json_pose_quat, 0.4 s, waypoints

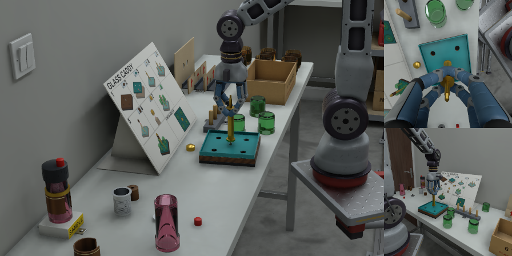R 601 -153 965, 0 0 -100, -77 64 0, 0, tips 19 -4 145, 18 2 145, -18 5 146, -18 -6 146. Base. Camera 1241 1463 1672, -28 -87 -40, -95 31 -2
{"arm": {"position": [0.601, -0.153, 0.965], "rotation": [0.001, -0.424, 0.906, 0.002], "gripper": 0.000, "thumb": [0.019, -0.004, 0.145], "index": [0.018, 0.002, 0.145], "middle": [-0.018, 0.005, 0.146], "ring": [-0.018, -0.006, 0.146]}, "base": [0.000, 0.000, 0.000]}

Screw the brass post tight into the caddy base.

{"arm": {"position": [0.600, -0.153, 0.957], "thumb": [0.019, 0.007, 0.140], "index": [0.018, -0.015, 0.136], "middle": [-0.018, -0.015, 0.136], "ring": [-0.018, 0.014, 0.136]}}
